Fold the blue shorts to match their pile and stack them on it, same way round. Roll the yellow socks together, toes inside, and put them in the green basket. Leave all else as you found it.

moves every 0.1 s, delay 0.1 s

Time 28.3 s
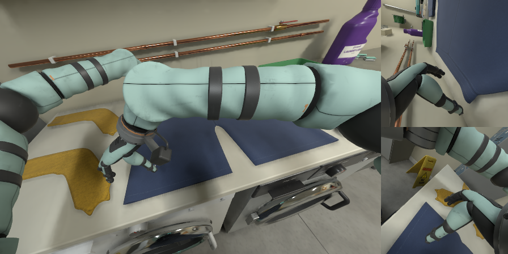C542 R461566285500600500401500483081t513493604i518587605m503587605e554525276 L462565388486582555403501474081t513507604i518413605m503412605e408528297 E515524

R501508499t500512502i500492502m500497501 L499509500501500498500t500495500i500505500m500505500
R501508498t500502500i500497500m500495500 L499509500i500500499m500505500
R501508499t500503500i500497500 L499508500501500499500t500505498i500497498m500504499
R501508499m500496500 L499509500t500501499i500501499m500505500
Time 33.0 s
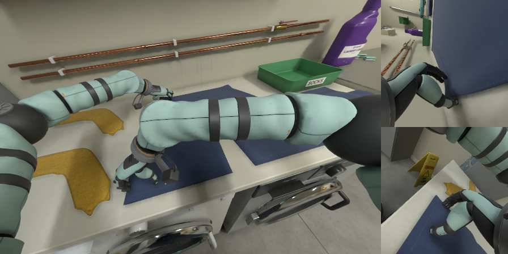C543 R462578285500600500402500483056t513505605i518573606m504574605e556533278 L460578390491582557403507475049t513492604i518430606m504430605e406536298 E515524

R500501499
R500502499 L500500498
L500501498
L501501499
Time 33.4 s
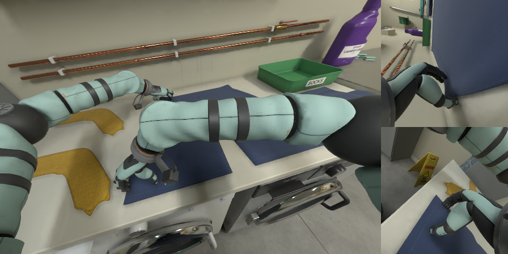C542 R462579285500600500402500483056t513505605i518573606m504574605e555533278 L460579390491582557403507475050t513492604i518429606m504430605e406536298 E515524

R501501499
R501502499
Rt499500500 L500501499
hold
hold
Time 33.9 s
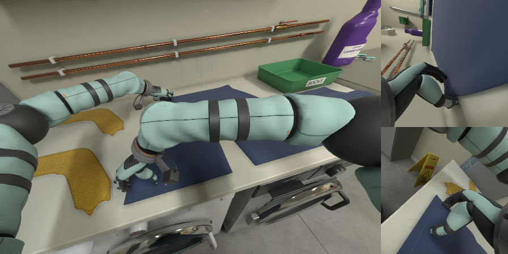C542 R461579285500600500402500483056t513505605i518573606m503574605e555533278 L460579390491582557403507475050t512491604i517429606m504430605e406536298 E515524

R500502499
Lt500501500
hold
Ri500501499
Rt500503500i500499500m500498500 Lt500499500i501502500m500502500
R502502499t501514500i500492500m500495500 L501500499t501491500i500505500m500503500
Rt502529496i500482499m500490499 L502501499t502481498i500511499m500506499
R503502499t503541489i499474495m500485497 L503501500t503468492i500520496m500510497
R503502500t504538486i499475493m500484496 L502501500t504464486i500525493m500514496
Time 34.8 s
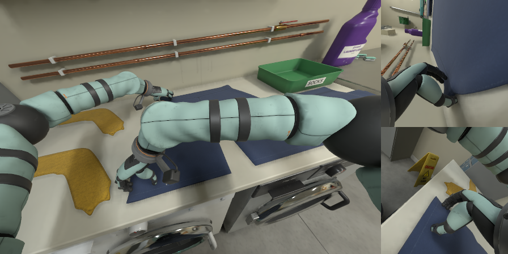C542 R462579285500600500402500483033t513519604i518563605m503567605e556533278 L461579390491582557403507475035t513482604i517435605m504434605e406536299 E515524

R502501500t503521491i500483495m500486498 L501501500t502477491i500519495m500512498
R502501499t501506498i500492498 L501500500t500492497i500509498
R503501499t500499501i500497500m500499501 L502500499t499501502i500504500m500501501
Rt499490504i500503501m500504502 L503501500t498512505i500497502m500496502
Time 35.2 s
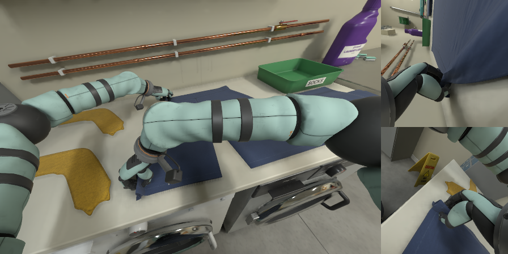C542 R463579285500600500402500483002t514538599i517551603m503553603e557533278 L462579390492582557403507475003t515462599i518448603m504446603e407536299 E515524

R503501500t499479505i501511502m500509502 Lt498519505i500492502m500493502
R503501500t499483504i501508502m500504502 L502501500t499517504i500492502m500496502
R503501500t499485503i501509502m500506502 L503501500t499514503i500492502
R503502500i500504502m500501502 Lt500503501i500498501m500502501
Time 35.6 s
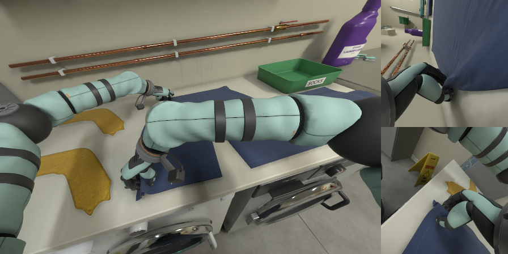C542 R464579286500600500402500483025t513521604i518559605m503559605e558533279 L462579391492582557403507475027t513481604i517442605m504440605e408536299 E515524

R503502500 L503502500t500493499i500501500m500501500
R503503500t500500501i500499500m500498500 L503502500t501483497i500506499m500503499
R503504500t501509499i500494499m500497499 L503502500t503472491i500513496m500506497
R503503500t502523494i500485496m500492498 Lt504466484i500520492m500510496
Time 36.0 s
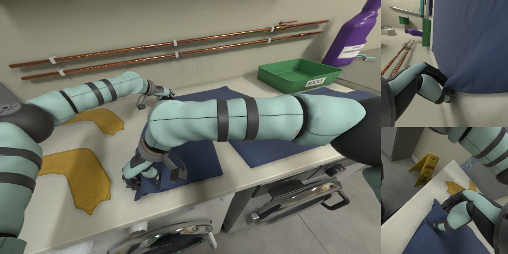C542 R465579286500600500402500483029t512518605i518560606m504560606e559534279 L463579391492582557403507475016t513473603i517445605m504443605e408536300 E515524

R503503500t504534486i499478492m500489496 L502502500t504472484i500520491m500510496
R502502500t504534482i499478490m500487495 L502502500t503477486i500518492m500508497
R502501499t503524486i499483492m500490496 L502502499t503477487
R503501499t504523487 L502503499500500501500m500508498
